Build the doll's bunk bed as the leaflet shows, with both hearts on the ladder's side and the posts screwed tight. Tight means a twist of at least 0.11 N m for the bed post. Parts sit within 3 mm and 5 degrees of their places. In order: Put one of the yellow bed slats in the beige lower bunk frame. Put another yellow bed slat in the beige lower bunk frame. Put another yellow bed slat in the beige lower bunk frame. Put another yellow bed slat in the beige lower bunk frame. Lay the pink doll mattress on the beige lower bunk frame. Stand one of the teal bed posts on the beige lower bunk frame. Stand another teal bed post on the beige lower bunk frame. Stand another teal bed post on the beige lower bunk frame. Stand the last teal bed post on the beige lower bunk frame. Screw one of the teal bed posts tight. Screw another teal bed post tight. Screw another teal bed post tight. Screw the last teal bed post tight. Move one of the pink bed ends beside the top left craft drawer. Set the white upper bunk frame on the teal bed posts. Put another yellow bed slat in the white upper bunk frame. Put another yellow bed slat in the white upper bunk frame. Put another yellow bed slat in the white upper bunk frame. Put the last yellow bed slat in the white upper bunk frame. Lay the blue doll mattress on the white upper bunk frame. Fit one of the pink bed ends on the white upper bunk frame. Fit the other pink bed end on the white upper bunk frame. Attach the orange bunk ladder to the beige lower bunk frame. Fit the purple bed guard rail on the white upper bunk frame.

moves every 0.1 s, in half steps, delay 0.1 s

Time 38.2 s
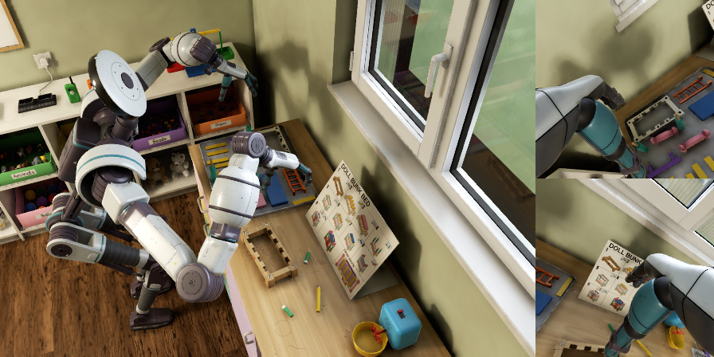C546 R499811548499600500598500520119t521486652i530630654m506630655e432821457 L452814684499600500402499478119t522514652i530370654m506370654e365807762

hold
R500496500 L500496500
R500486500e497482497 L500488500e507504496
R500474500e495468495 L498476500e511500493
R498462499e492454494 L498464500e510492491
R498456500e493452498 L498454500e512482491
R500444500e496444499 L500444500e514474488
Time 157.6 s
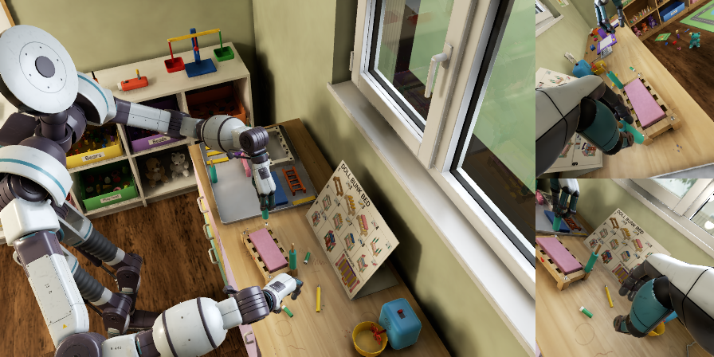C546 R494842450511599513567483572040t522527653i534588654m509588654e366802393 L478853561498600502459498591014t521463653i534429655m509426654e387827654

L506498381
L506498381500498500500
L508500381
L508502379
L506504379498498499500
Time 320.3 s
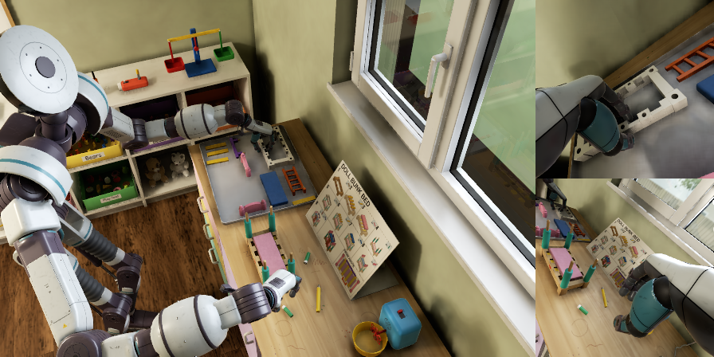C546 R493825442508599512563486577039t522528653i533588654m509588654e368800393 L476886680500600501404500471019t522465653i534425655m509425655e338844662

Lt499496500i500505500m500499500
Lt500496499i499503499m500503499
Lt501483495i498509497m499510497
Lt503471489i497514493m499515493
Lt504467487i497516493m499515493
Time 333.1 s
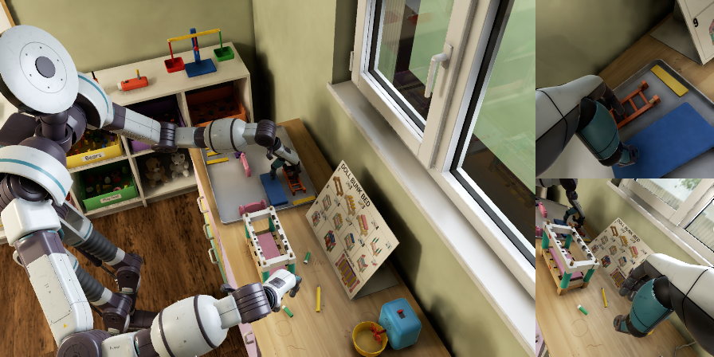C546 R493825442508599512563486577039t522528653i533588654m509588654e368800393 L497883630478597497405478479045t521488652i522398653m508445593e374840649

L494506518i499499500
L491506529i499498500
L490506533i499497500
L489506538e489490523
L488506536e489490523
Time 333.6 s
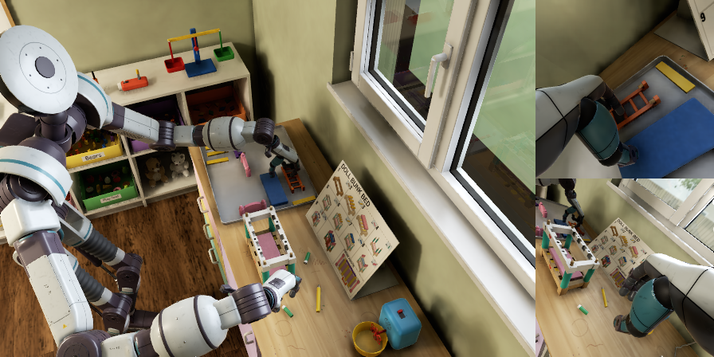C546 R492825442508599512563486577039t522528653i533588654m509588654e368800393 L496883634479598497404479479045t521488652i522398653m508445593e371839652

L489506538i499497501
L488506536
L489506538
L490504535
L492500533
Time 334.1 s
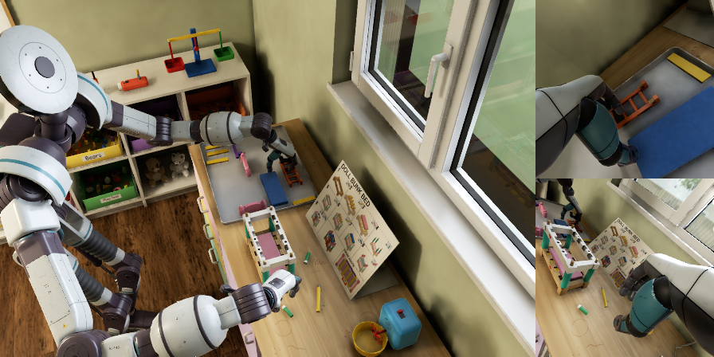C546 R492825441508599512563485577039t522528653i533588654m509588654e368800393 L494883643479598497404479479046t521488652i521397654m508445593e368837657

L492492525
L495478512
L500466500i500501500
L504464493500502502500
L504472493
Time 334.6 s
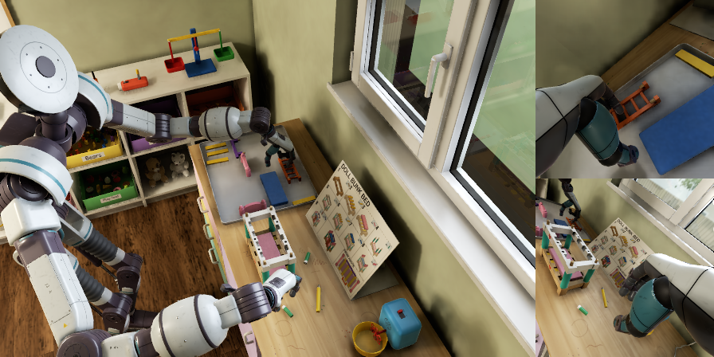C546 R493825442508599512563486577039t522528653i533588654m509588654e368800393 L492879647478598497405478479047t521488652i521395654m508445593e367836660

L503484495
Lt499500500
hold
hold
L475494508500514500500t501498497i501504494
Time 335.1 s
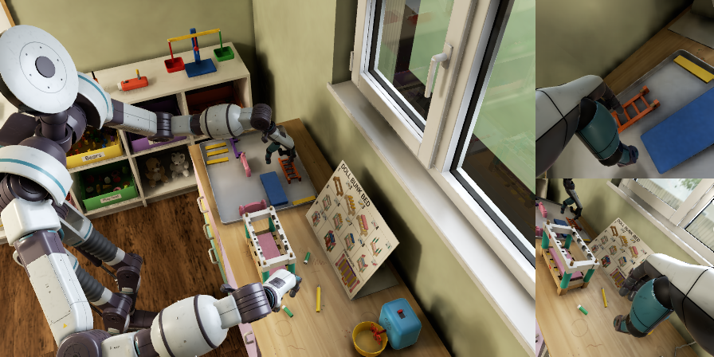C546 R493825442508599512563486577039t522528653i533588654m509588654e368800393 L493875646477597498405477480046t520488652i521396654m508445593e369835660

L449490519500530500500t502495493i501505492
L425486531500546500500i501504492
L415486533500552500500t501498495i501503493
L408486537498558500500t501498494i501501497
L406488537499558502500t500495497i500504500m500500499
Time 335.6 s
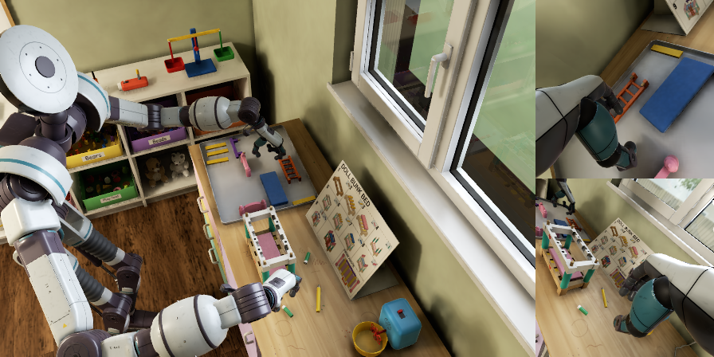C546 R492825442508599512563485577039t522528653i533588654m509588654e368800393 L478872652478597506403478511038t522482645i523403643m508445593e357831671

L404490538499560502500t500499497i500500499
L402492536499560502500t500500498
L402494538499560502500i500499498
L402496538499558504500m500500501e430448550
L402504538499558504500e434452541
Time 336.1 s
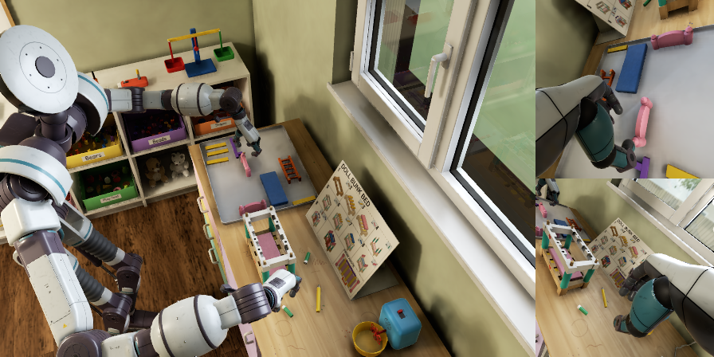C546 R493825442508599512563485577039t522528653i533588654m509588654e368800393 L455870661483597517421477557035t523480640i523404642m508445592e337818688

L400514539499560504500e434456534
L403522540499560504500e437460528
L403532540499558504500
L412534536499554504500
L423532531499546504500
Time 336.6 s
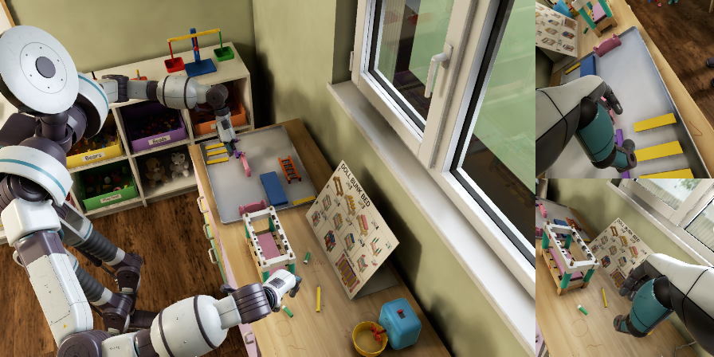C546 R493825442508599512563485577039t522528653i533588654m509588654e368801393 L431874670492597523459476588035t523480640i523404642m508445593e320808696

L444522524499534502500
L463516515500522502500
L482508509500512502500
hold
hold
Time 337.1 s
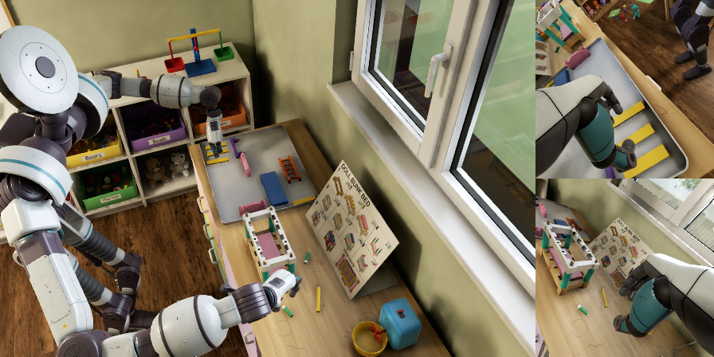C546 R492825442508599512563486577039t522528653i533588654m509588654e368801393 L421879674496597524480476595035t523480640i523404642m508445593e313804698

hold
L502516500
L502532500499500502500
L502540500
L502534500
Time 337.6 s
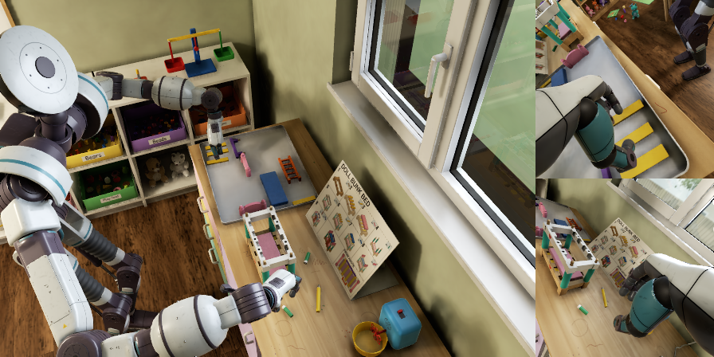C546 R492825442508599512563486577039t522528653i533588654m509588654e368801393 L421883675495597523480476595035t523480640i523404642m508445593e314805697

L502524500
L500512498
L502506491
L504504483
L506502476
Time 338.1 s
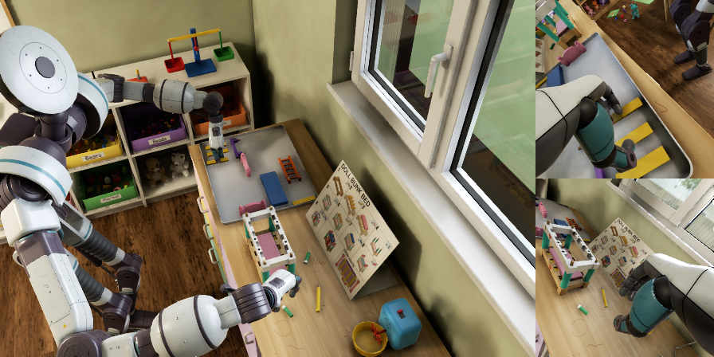C546 R492825442508599512563486577039t522528653i533588654m509588654e368800393 L422886673495597523480477595034t523480640i523406641m508445593e315807696

L507500471i499496501
L508494473498500499500
L506488476494500499500i499496501
L504484483487498497500
L504484483480498495500i500501500
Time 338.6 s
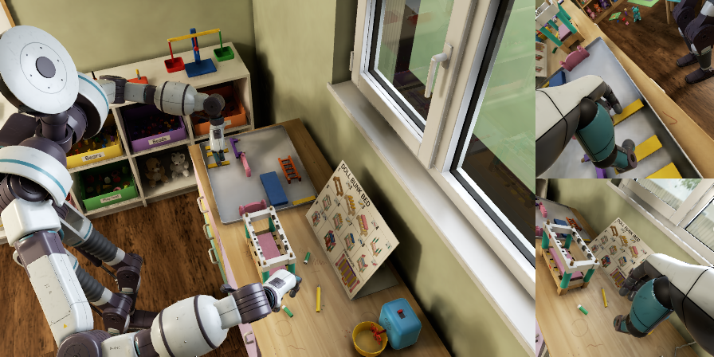C546 R493825442508599512563486577039t522528653i533588654m509588654e368801393 L424885667495598520480479596036t523481640i523402642m508445593e317809695

L504492483469496493500
L505500478465496492500
L505506480465496492500
L504508481468498493500
L503506487476498495500
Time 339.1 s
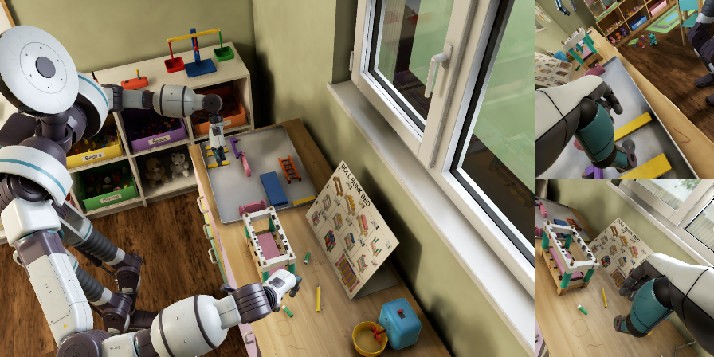C546 R493825442508599512563486577039t522528653i533588654m509588654e368801393 L425884661501600495477506597036t523481640i523403642m508445593e313816690

L502506489485498496500
L501502496491500498500
hold
L500500500500500500500
hold
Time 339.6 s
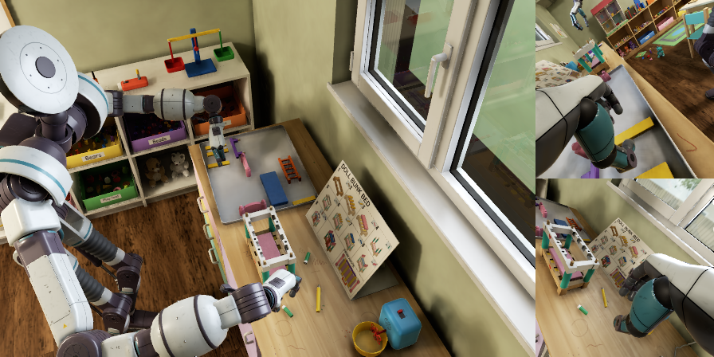C546 R493825442508599512563486577039t522528653i533588654m509588654e368801393 L425885659504599484477516596036t523481640i523403642m508445593e312821687

L500500500
Lt501496494i501503494
L500500500t501493493i502507493
L500502500t501490494i502509494
Lt501490498i502510499
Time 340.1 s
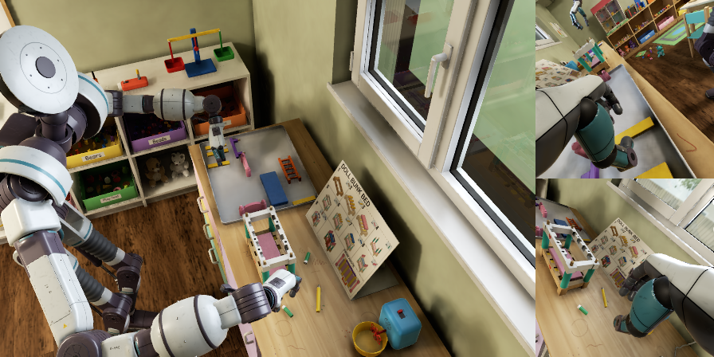C546 R493825442508599512563486577039t522528653i533588654m509588654e368801393 L425885659504599484476516596028t524475634i524409636m508445593e312821687

L500502500i500505500
Li500505500
L500502500t500504499i500505499m500500499
Lt500499498i501510497m500500497
L500508500t500501500i500501500m500501500
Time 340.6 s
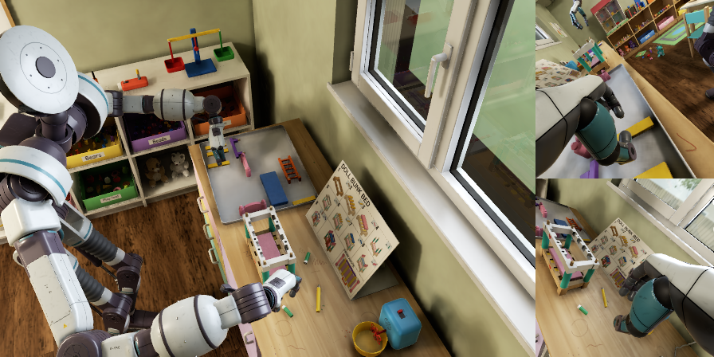C546 R493825442508599512563486577039t522528653i533588654m509588654e368801393 L425885659504599484476516596016t524469633i526419635m508445593e312821687

L499520502t500497501m500500501
L499528502500498500500t500498501i499495502
L499530502
L500524500i500499500
L500516500
